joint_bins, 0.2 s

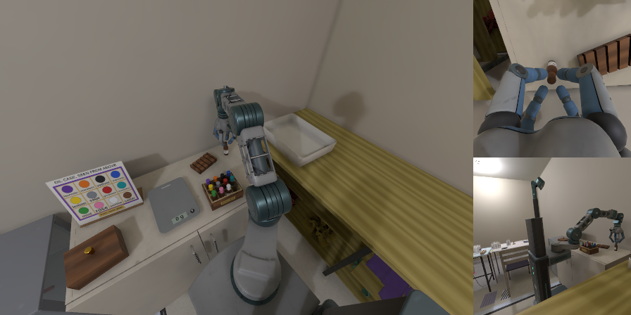R joints 50 -32 43 64 0 73 -53, 632 -274 105, 0 0 -100, 81 58 0, 31, tips 0 -25 158, 25 0 157, 0 25 157, -25 0 157. Torso joints 556. Base. Camera 5 114 710, 56 -42 -71, -60 -80 0

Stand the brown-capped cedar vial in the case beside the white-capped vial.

129 127 129 131 128 123 128 35 128 130 128 126 128 128 128 126 128 130 128 128 128 128 128 128
